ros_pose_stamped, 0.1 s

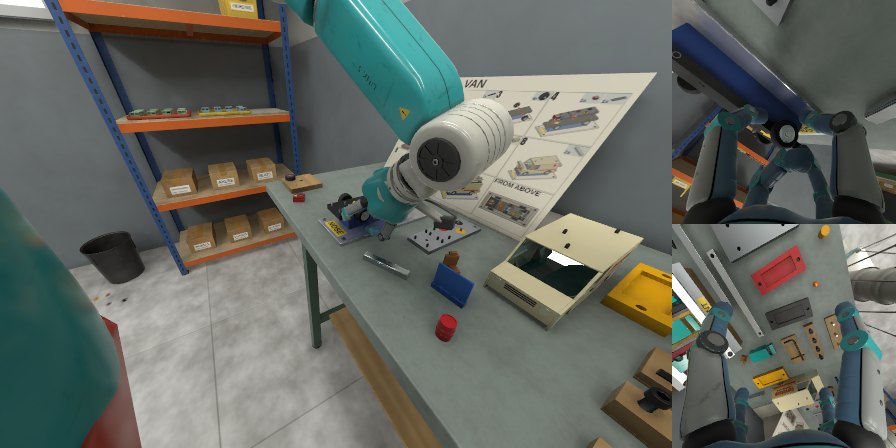R 354 -276 253, 0 0 -100, 0 100 0, 126, tips 0 -73 123, 72 0 123, 0 72 123, -72 0 123. L 448 258 51, 29 65 -70, -30 -64 -71, 0, tips 0 30 123, 31 0 123, 0 17 79, -30 0 123. Base. Head 42 32. Camera 144 59 251, 63 56 -53, 66 -75 0
right_pose: {position: {x: 0.3538, y: -0.2760, z: 0.2531}, orientation: {x: 0.000, y: 1.000, z: -0.001, w: 0.001}}
right_gripper: {position: 0.1261}
right_thumb: {thumb_x: 0.0000, thumb_y: -0.0726, thumb_z: 0.1232}
right_index: {index_x: 0.0724, index_y: 0.0000, index_z: 0.1233}
right_middle: {middle_x: 0.0000, middle_y: 0.0724, middle_z: 0.1233}
right_ring: {ring_x: -0.0724, ring_y: 0.0000, ring_z: 0.1233}
left_pose: {position: {x: 0.4479, y: 0.2576, z: 0.0508}, orientation: {x: -0.901, y: 0.197, z: -0.076, w: 0.378}}
left_gripper: {position: 0.0000}
left_thumb: {thumb_x: 0.0000, thumb_y: 0.0301, thumb_z: 0.1231}
left_index: {index_x: 0.0314, index_y: 0.0000, index_z: 0.1235}
left_middle: {middle_x: 0.0000, middle_y: 0.0174, middle_z: 0.0792}
left_ring: {ring_x: -0.0296, ring_y: 0.0000, ring_z: 0.1231}
base: {forward: 0.0000, left: 0.0000, turn_left: 0.000}
head: {pan: 0.725, tilt: 0.557}

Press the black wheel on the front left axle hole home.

right_pose: {position: {x: 0.3538, y: -0.2759, z: 0.2532}, orientation: {x: 0.000, y: 1.000, z: -0.001, w: 0.001}}
right_ring: {ring_x: -0.0723, ring_y: 0.0000, ring_z: 0.1233}
left_pose: {position: {x: 0.4442, y: 0.2505, z: 0.0504}, orientation: {x: -0.901, y: 0.198, z: -0.076, w: 0.378}}
left_index: {index_x: 0.0318, index_y: 0.0000, index_z: 0.1237}
left_middle: {middle_x: 0.0000, middle_y: 0.0175, middle_z: 0.0794}
left_ring: {ring_x: -0.0322, ring_y: 0.0000, ring_z: 0.1211}
